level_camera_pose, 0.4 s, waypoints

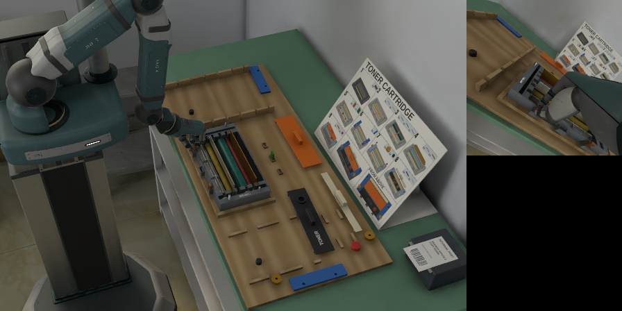R -122 1316 1355, 2 99 11, 96 -5 29, 0, tips 15 37 124, 16 54 126, 7 45 63. Base. Camera 1386, 0 71 71, 100 0 0
R470829589502599511596495529000t500500500i500500500m500500500 B500500500

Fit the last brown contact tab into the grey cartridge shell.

R470829589502599511596495529007t501495500i499509499m500499508
